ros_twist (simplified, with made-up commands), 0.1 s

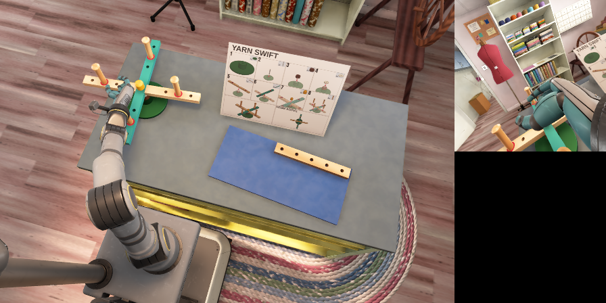R 504 278 274, 53 79 -32, 83 -55 1, 22, tips 13 15 104, 13 63 105, 5 36 62. Base. Camera 44 -230 1184, 34 10 -94, 27 -96 0

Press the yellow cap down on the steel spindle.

twist: {linear: {x: 0.093, y: 0.048, z: -0.067}, angular: {x: 0.15, y: -0.07, z: 0.74}}
gripper: {position: 0.022}
thumb: {thumb_x: 0.000, thumb_y: 0.000, thumb_z: 0.000}
index: {index_x: 0.000, index_y: 0.000, index_z: 0.000}
middle: {middle_x: 0.000, middle_y: 0.000, middle_z: 0.000}
cmd_vel: {linear: {x: 0.000, y: 0.000}, angular: {z: 0.00}}
